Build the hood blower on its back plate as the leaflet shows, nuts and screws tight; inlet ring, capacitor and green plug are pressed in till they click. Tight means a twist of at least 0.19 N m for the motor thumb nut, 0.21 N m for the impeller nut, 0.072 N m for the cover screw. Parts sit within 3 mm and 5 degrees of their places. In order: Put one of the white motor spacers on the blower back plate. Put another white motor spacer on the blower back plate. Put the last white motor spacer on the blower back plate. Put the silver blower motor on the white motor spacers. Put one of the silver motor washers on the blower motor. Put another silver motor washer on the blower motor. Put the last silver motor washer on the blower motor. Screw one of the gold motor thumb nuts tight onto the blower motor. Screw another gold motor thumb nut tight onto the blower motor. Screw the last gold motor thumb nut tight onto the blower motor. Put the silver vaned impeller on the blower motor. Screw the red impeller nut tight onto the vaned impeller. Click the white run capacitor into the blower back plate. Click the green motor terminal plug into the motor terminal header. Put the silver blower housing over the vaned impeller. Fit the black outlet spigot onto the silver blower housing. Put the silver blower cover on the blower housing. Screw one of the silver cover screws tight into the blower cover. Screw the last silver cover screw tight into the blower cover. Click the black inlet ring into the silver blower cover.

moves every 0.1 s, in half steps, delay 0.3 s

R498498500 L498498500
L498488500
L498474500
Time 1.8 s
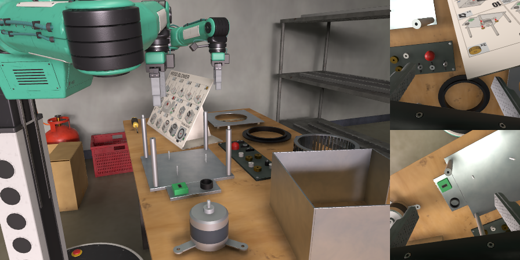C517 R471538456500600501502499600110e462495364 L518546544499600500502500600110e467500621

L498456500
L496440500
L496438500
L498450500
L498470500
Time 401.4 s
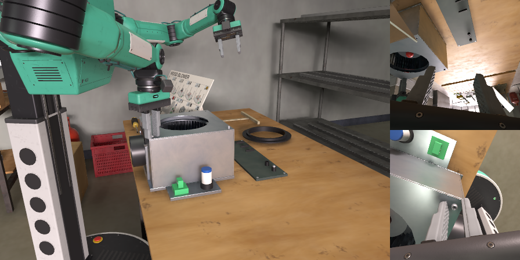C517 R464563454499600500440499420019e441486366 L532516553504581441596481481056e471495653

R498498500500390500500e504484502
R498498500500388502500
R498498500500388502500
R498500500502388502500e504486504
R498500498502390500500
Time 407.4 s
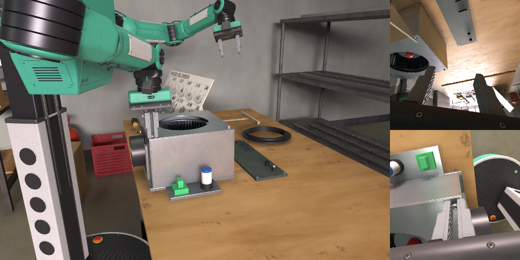C517 R464564454500600500402500482008e440489366 L532516553504581441596481481056e471495653

R496498498500500500511
hold
hold
hold
R500500502500490500500
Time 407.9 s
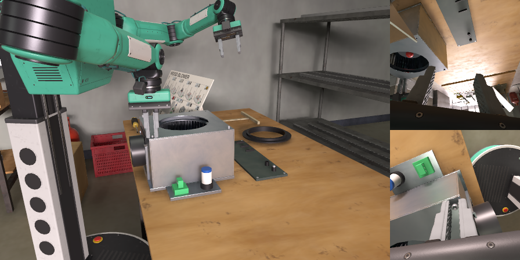C517 R464564454500600500400500493019e440490365 L532516553504581441596481481056e471495653

R500500502500454500500e508488505
R498498500500414500500
R498498500500392500500
R496500500500388500500e506484504 Le504502496
R498498498500388500500
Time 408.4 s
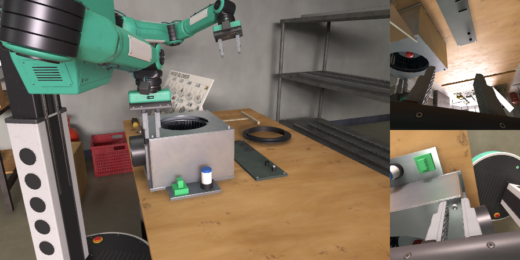C517 R464564454500600500404500471019e440489366 L532516553504581441596481481056e471495653

R498498500500388500500
R498498500500388500500e504486502
R498500500500388502500
R498498500500388502500e506482502
R498498500502388500500
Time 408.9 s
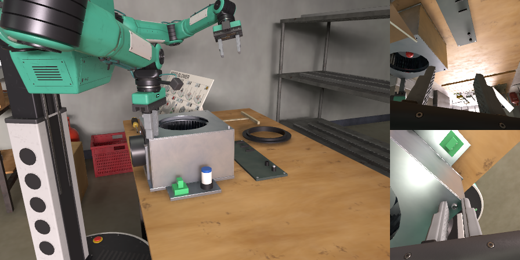C517 R464564454500600500474500403019e441486366 L532516553504581441596481481056e470495653

R498498498502388500500e502482504
R496500498500388500500
R498498500500388500500
R498498500500388500500e506484506
R498500500500390502500
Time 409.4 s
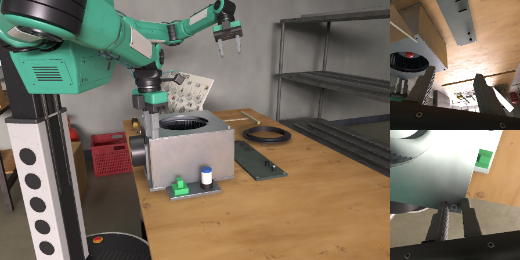C517 R464564454500600500569500428019e442481367 L532516553504581441596481481056e470495653

R498498500500388502500
R498498500500388502500e506484504
R496498500500388500500
R498498500500388500500
R498500500500388502500e506486504
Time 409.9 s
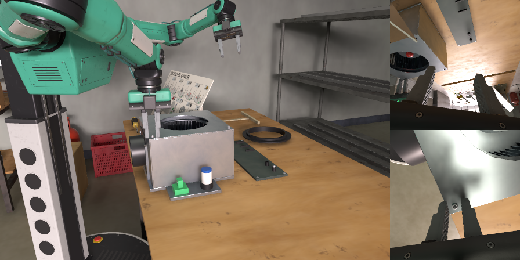C517 R464563454500600500598500522019e443478368 L532516553504581441596481481056e471495653

R498500498500388502500
R498498498500388500500e504482506
R498498500502388500500
R498498500500388502500
R498498498500388502500e505486508
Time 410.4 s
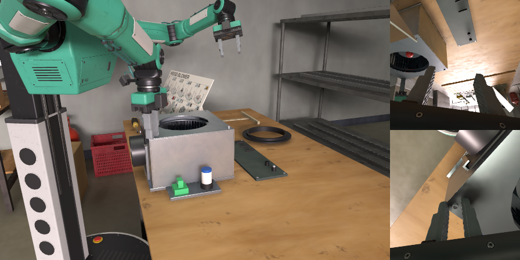C517 R464564454500600500532500595019e445474370 L532516553504581441596481481056e471495653

R498500500500388500500
R498500500500388500500e506482506
R498498500500396500500
R498498500500434500500
R498498500500476500500
